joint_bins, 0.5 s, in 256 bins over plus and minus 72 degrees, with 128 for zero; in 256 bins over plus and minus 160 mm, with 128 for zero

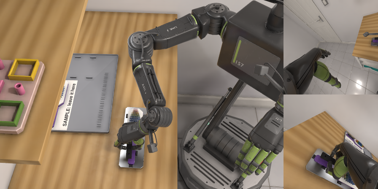R joints 87 25 -95 85 52 -96 110, 579 -157 41, 1 0 -100, 66 -75 0, 7, tips 18 31 106, 19 62 108, 7 45 62, -10 43 56, -22 42 51. L joints 118 48 -76 104 86 -99 55, 463 201 351, 0 0 -100, -100 0 0, 96, tips 15 12 123, 21 -106 124, 4 -106 125, -13 -107 122, -28 -104 102. Torso joints 335. Base. Camera 938 279 1087, -43 -44 -79, -70 71 -1

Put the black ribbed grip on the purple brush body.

124 126 127 128 126 128 132 0 128 128 128 128 128 128 128 128 128 128 128 128 128 128 128 127 129 127 130 127 130 129 255 128 128 128 128 128 128 128 128 128 128 128 128 128 128 128 134 128 128 128
